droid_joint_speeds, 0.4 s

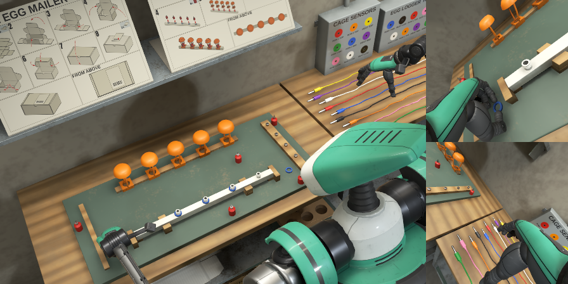R joints 117 92 -70 104 103 -81 -8, 496 -420 183, 1 1 -100, 93 38 1, 96, tips 15 -12 123, 21 106 124, 4 106 125, -13 107 122, -28 104 102. L joints 82 101 -67 97 99 -50 -8, 508 539 16, -1 1 -100, -100 6 1, 9, tips 17 -30 106, 18 -63 108, 6 -44 74, -10 -40 66, -21 -39 60. Torso joints 110. Base. Camera -400 635 1306, 63 -31 -71, -51 -86 -9

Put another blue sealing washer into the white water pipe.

[0.00, 0.00, 0.00, 0.00, 0.00, 0.00, 0.00, 0.00, 0.000, 0.000, 0.000, 0.000, 0.000, 0.000, 0.000, 0.000, 0.000, 0.000, 0.000, 0.000, 0.000, 0.000, 0.000, 0.01, 0.00, 0.01, 0.00, 0.00, -0.02, 0.00, 0.95, -0.001, -0.005, -0.003, 0.000, 0.008, -0.002, 0.000, 0.000, -0.011, 0.000, 0.000, -0.010, 0.002, 0.000, -0.008, 0.000, 0.000, 0.000, 0.000]
